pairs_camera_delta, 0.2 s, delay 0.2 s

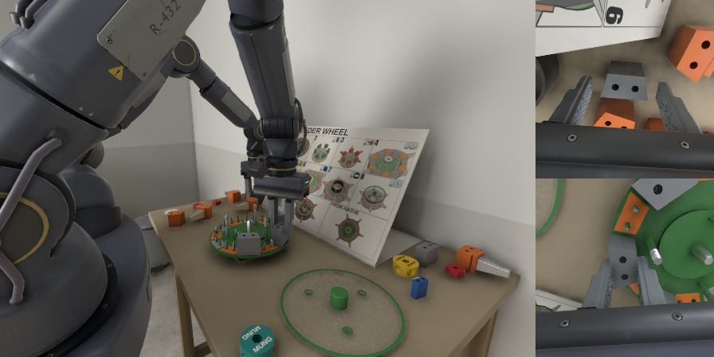R 30 105 553, 1 97 24, -89 -10 45, 24. L -36 54 894, 1 97 24, -75 17 -64, 67. Base. Camera 300, -2 -97 -24

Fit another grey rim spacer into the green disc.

R: position x=+0 y=+1 z=+0 rotation rx=-0.2 ry=-0.1 rz=+0.0 grip=-24 | L: position x=+0 y=+0 z=+1 rotation rx=+0.0 ry=+0.2 rz=+0.1 grip=-30
